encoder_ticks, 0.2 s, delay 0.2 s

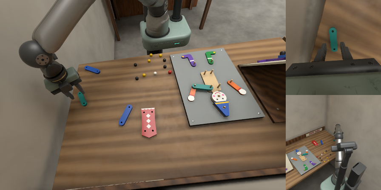R joints 36 46 -11 65 8 70 -72, 527 -429 54, 0 0 -100, -44 90 0, 38. Torso joints 381. Camera 853 -127 517, -51 -3 -86, 10 99 -9
2453,2574,1926,2786,2138,2839,1230,38,381

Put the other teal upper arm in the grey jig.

2453,2590,1930,2812,2140,2798,1228,38,381
